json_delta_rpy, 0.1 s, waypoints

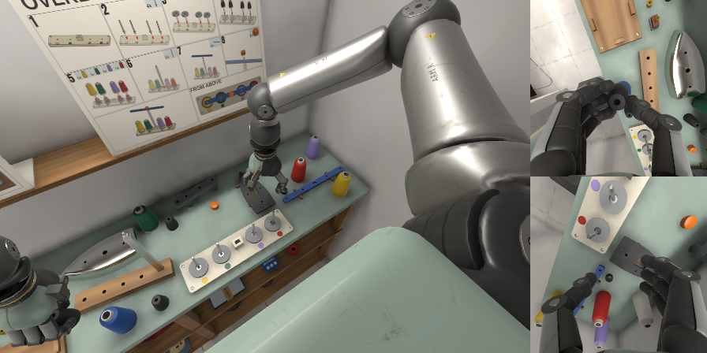R 494 -284 151, 2 -3 -100, 80 60 0, 65, tips 0 -42 145, 23 40 147, 0 40 146, -23 39 147. L 405 259 217, 1 19 -98, 92 -39 -7, 26, tips 0 21 144, 23 -15 145, 0 -23 147, -23 -14 145. Base. Camera 119 -41 753, 53 -34 -78, -54 -84 0

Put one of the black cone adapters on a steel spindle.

{"right": {"position": {"x": 0.0, "y": -0.4, "z": -0.4}, "rotation": {"roll": 0.3, "pitch": -0.1, "yaw": -0.1}, "thumb": {"thumb_x": 0.0, "thumb_y": -0.1, "thumb_z": 0.0}, "index": {"index_x": 0.0, "index_y": 1.0, "index_z": 0.2}, "middle": {"middle_x": 0.0, "middle_y": -0.1, "middle_z": 0.0}, "ring": {"ring_x": 0.0, "ring_y": 0.0, "ring_z": 0.1}}, "left": {"position": {"x": 9.2, "y": -39.4, "z": 33.0}, "rotation": {"roll": -2.0, "pitch": 1.0, "yaw": -9.3}, "grip": 0.09, "thumb": {"thumb_x": 0.0, "thumb_y": -6.9, "thumb_z": -2.6}, "index": {"index_x": 0.0, "index_y": -0.7, "index_z": 0.1}, "middle": {"middle_x": 0.0, "middle_y": 11.2, "middle_z": -3.1}, "ring": {"ring_x": 0.0, "ring_y": -0.2, "ring_z": 0.0}}, "base": {"forward": -0.3, "left": -0.6, "turn_left": 0.0}}
